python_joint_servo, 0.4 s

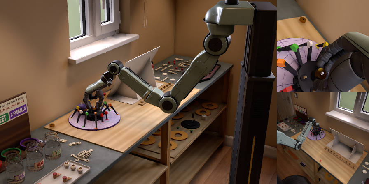R joints 14 27 97 6 -87 -9, 710 -117 84, -1 -1 -100, 100 -7 -1, 27, tips 19 33 148, 31 79 150, 8 80 150, -14 48 80. Torso joints 548. Base. Camera 281 1857 979, 9 -92 -37, -100 -10 1
arm.servo_j([0.245, 0.471, 1.685, 0.100, -1.527, -0.151])
arm.gripper.move(0.027)
arm.move_thumb(0.019, 0.033, 0.148)
arm.move_index(0.031, 0.079, 0.150)
arm.move_middle(0.008, 0.080, 0.150)
arm.move_ring(-0.014, 0.048, 0.080)
torso.move(0.548)
base.move(0.000, 0.000, 0.000)

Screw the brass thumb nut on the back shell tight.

arm.servo_j([0.313, 0.512, 1.613, 0.327, -1.564, -0.469])
arm.gripper.move(0.014)
arm.move_thumb(0.019, 0.040, 0.148)
arm.move_index(0.031, 0.071, 0.150)
arm.move_middle(0.008, 0.072, 0.149)
